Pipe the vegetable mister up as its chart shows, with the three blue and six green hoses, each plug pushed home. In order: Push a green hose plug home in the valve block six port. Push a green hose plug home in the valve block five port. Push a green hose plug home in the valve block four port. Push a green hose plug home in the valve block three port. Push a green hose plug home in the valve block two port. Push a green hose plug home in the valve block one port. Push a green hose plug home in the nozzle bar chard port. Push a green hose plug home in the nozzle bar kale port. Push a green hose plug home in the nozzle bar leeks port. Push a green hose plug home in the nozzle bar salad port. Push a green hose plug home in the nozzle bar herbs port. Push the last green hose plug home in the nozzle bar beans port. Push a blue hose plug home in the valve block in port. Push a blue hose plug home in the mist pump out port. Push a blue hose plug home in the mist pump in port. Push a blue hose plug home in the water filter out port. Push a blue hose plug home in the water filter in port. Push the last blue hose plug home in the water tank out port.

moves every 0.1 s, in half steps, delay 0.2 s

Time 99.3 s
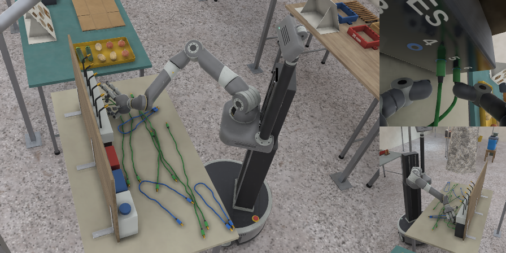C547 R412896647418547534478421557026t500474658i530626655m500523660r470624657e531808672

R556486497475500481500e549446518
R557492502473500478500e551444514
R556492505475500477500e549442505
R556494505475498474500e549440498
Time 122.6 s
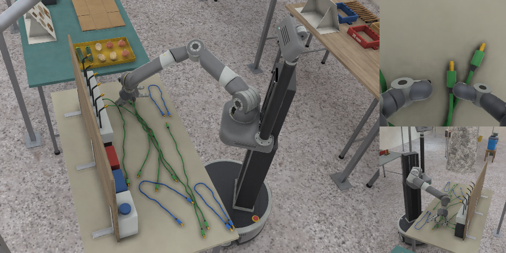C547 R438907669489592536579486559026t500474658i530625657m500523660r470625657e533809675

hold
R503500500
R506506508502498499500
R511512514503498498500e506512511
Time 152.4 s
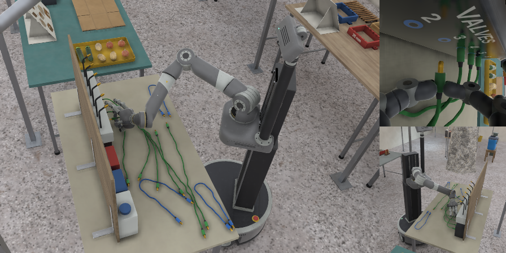C547 R424900626434553553479419554007t500480658i530593677m500510661r470593677e519815659

Rt500510495m500484490
Ri500499500r500499500
Ri500502499r500502499
hold
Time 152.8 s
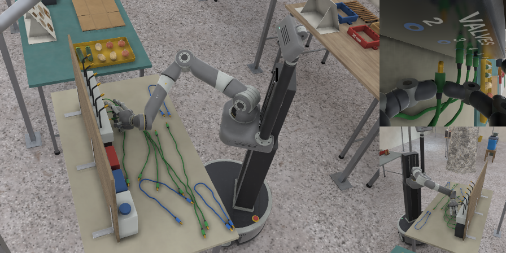C547 R424900626433551555480417552007t500480658i530590678m500510661r470590678e518816658

Ri500503499r500503499
hold
R497500500
R483498498500502497500
R466498496502504493500
R468498492
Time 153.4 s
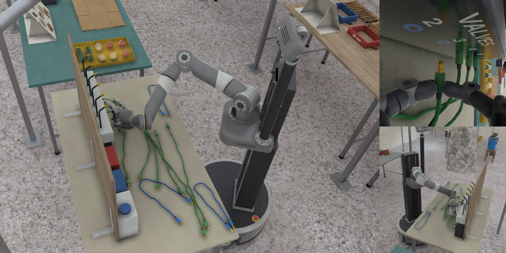C547 R423900626434551555480417552007t500480658i530594676m500510661r470593677e518816658

R482500493t500511494i500501500m500483490r500501500
R490498497500500500500
R492498499t500510494m500485490
R493500498
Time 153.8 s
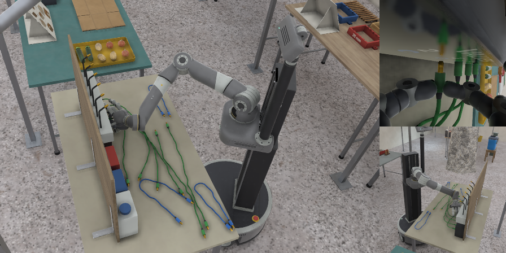C547 R418900624436552557478417552007t500480658i530595676m500510661r470594676e515817653

R495500496
R494498495e498506497
R495496494e498504497
R495496494t500511494m500483489e498504497
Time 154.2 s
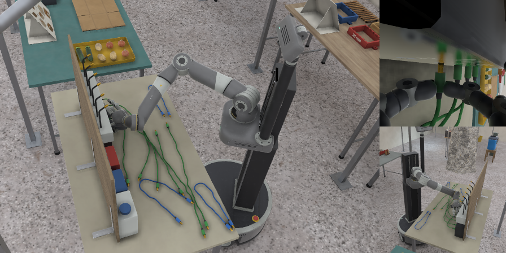C547 R416900624436552557478417552007t500480658i530595676m500510661r470595676e515817652

R492498493t500513493m500480487
R490498493t500514492m500477485
R488498494t500516490m500475482
Rt500518489m500472480
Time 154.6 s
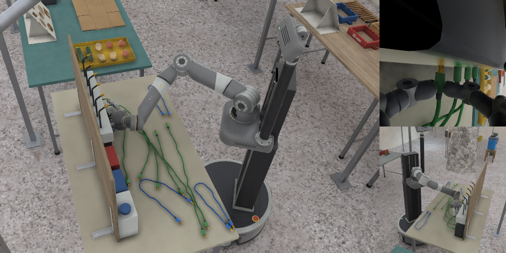C547 R415900623437552557478417552007t500480658i530595676m500510661r470595676e514818652

R495498496t500520488m500470477
Rt500520487
hold
Rt500516490m500475482
R496498498t500506497m500489494
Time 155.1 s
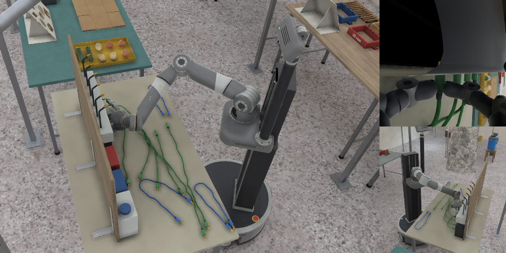C547 R415900623436552557478417552007t500480658i530595676m500510661r470595676e514818651

R499498498t500499500m500501500
Rt500498500m500502500
Rt500496500m500503500
R500502503498492507500t500496500m500504500
R501504504494484512500t500494500i500513493m500509499r500514493
R500504507494480515500t500497500i500519489m500507499r500519489
R499504506494478515500t500500499i500519488r500518489
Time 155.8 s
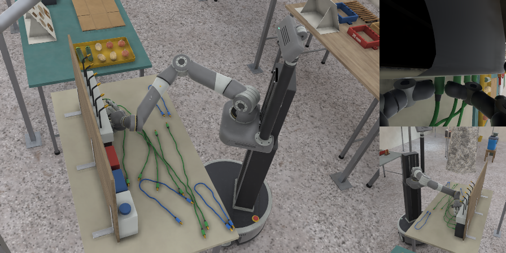C547 R414900623432551554479417552015t500476658i530595676m500514661r470595676e516818655

R501504504495478514500t500504500i500516489r500515489e526506543
R501502504495480514500i500512491r500512491
R501504502494486509500i500508493r500509493
Rt500502500i500504496r500505496
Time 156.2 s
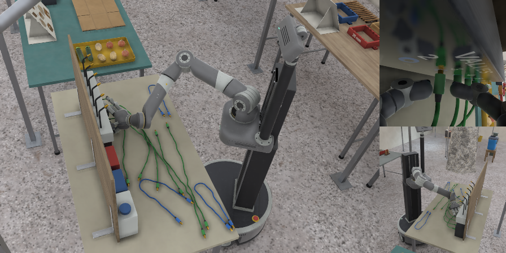C547 R414900623421545542480417552021t500475657i530616664m500520660r470615665e520818661

Ri500503497r500502498
Rt500499500i500503498m500496500
Rt500499500m500495500
Rm500495500
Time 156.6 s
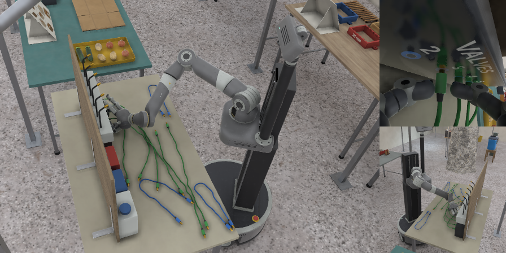C547 R414901623417543536480417552019t500478658i530622659m500520660r470624658e522819665

Rm500495500
Rm500495500
Rm500495500
R500498500t500503499i500502498m500496498
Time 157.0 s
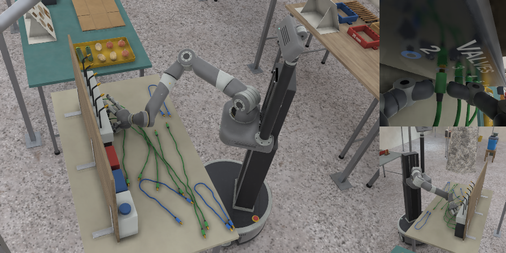C547 R414901623417543536479417552014t500477658i530622659m500515660r470624657e522819665

Rt500511495i500499500m500485490r500495504
Rt500518490i500495504m500476482r500493506
Rt500516491i500492506m500478484r500492506
Rt500512494i500492506m500481489r500492506
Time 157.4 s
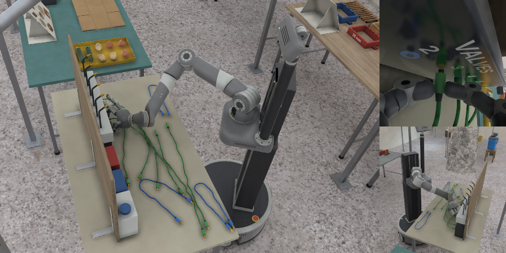C547 R414901623417543536480417552009t500479657i530621660m500511659r470622659e522819665

Rt500508497i500492506m500486493r500492506
Ri500492505r500492505
Ri500492505r500492505
Rt500509496i500492505r500492505
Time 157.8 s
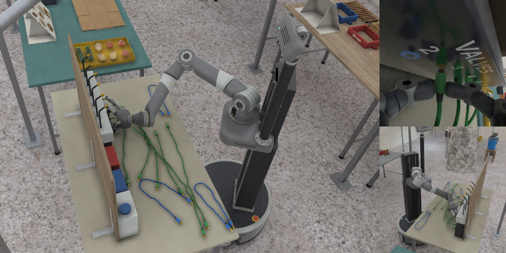C547 R414901623417543536480417552009t500480657i530612667m500511660r470612667e522819665

R496500498i500492505r500492505
R492500496i500492504r500492505
R489498496t500510496i500494503m500484491r500492504
R485498494t500512495i500496502m500481489
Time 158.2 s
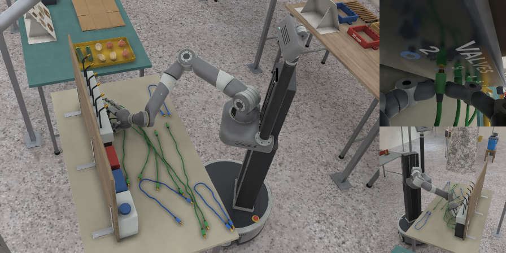C547 R414901623417543536480417552008t500480657i530601674m500511660r470601673e522819665

R484498492t500514494i500496502m500479487
R481498492t500515493i500497501m500476485r500498501
R478498491t500517491m500474482
R477498490t500518490m500471480
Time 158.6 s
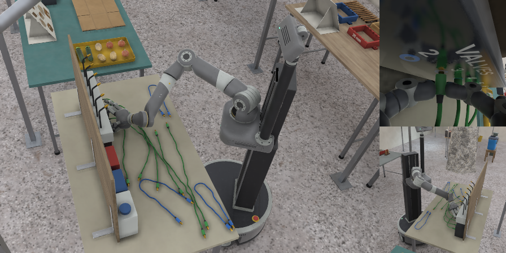C547 R413901623417543536480417552008t500480656i530595676m500511659r470596676e521819664

R481498489
hold
hold
R495496494e499502498
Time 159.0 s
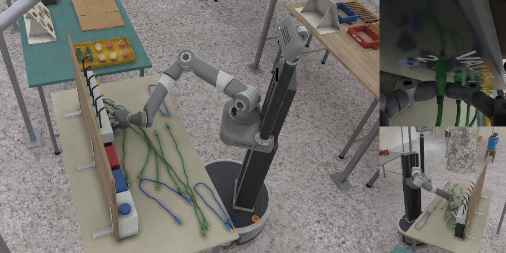C547 R412901623417543536480417552007t500481656i530594676m500511659r470595676e521819663

R506496498e504500505
Re501500502
R503498498
hold
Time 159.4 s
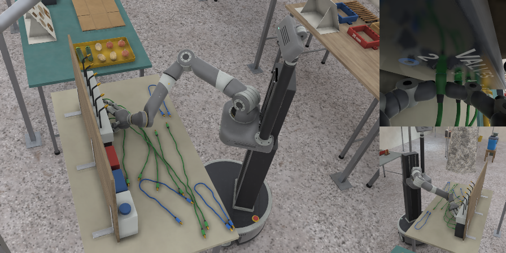C547 R412901623417543536480417552007t500481656i530595676m500511659r470595676e521819664

hold
R502498499t500509495m500484491
Rt500499500m500499500
R500498497t500499500m500501500
Rt500498500m500502500
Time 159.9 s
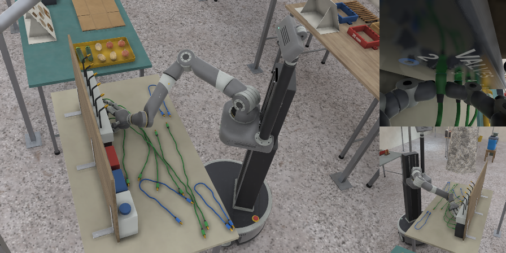C547 R412901623417543536480417552008t500480656i530595676m500512659r470595676e521819664

Rt500497499m500503499
Rt500493500i500509496m500510499r500508496
Rt500492500i500517491m500511499r500517491
Rt500496501i500517490m500507500r500519489
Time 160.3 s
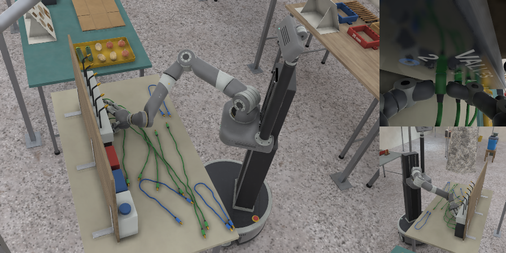C547 R412901623417543536480417552014t500477657i530595676m500514660r470595676e521819664

Rt500501501i500516489r500516489
Ri500514489m500500501r500513490
Ri500511492r500510492
Ri500507495
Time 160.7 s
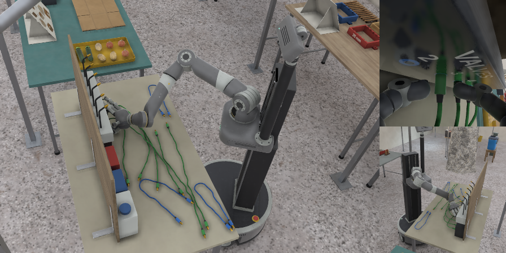C547 R412900623417543536480417552028t500472657i530613666m500524659r470614666e521819664

Ri500504497r500503497
hold
R504498499r500501499
R510496500i500503497
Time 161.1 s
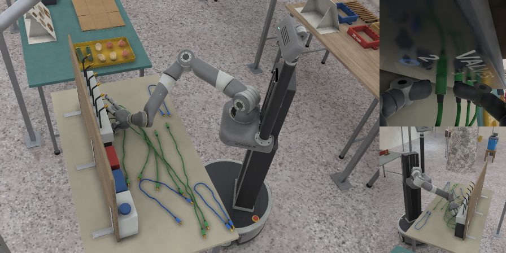C547 R412901623417543536479417552026t500474658i530622660m500524660r470623658e521819664

R523490500498500501500i500504497
R539480495494500499500i500504496e517484519
R549470485492502496500e520476520
R553466480488506494500i500504496e518470514
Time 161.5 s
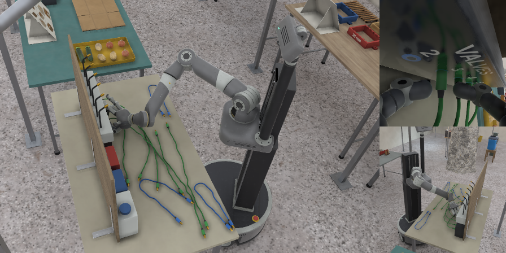C547 R415900623417544536479418553026t500474658i530620661m500524660r470625657e522818665

R549470478485512494500i500501499e510472503
R545478483487522493500e497478490
R540486487487528493500i500499501e486486475
R536488488487532493500e481488469
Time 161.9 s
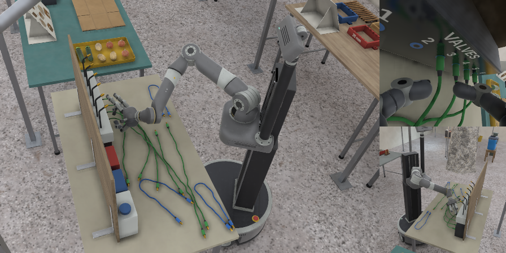C547 R427893619422551536480425563026t500474658i530626656m500524660r470625657e526811668

R536490490488534491500e479484463
R534490489490536493500e478476459
R534492489488536494500e480476457
R536492488488534494500e485476464
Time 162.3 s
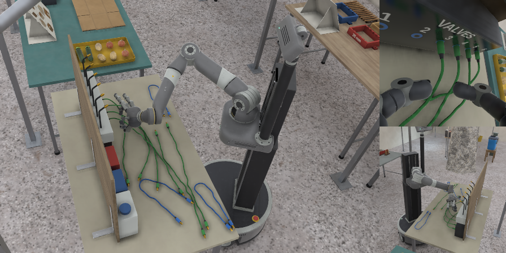C547 R435891617432558546491431572026t500474658i530625657m500524660r470625657e524808664

R537496489488534494500e488476464
R537498489486536495500e489472463
R537498489486536495500e492474466
R536500490486534495500e494476472
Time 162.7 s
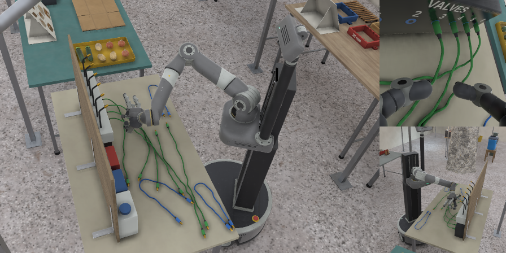C547 R443889615447565555508439579026t500474658i530625657m500524660r470625657e521803656

R536502490485534497500e496478475
R537500489486534498500e497478477
R536500490486534498500
R536500490484534499500
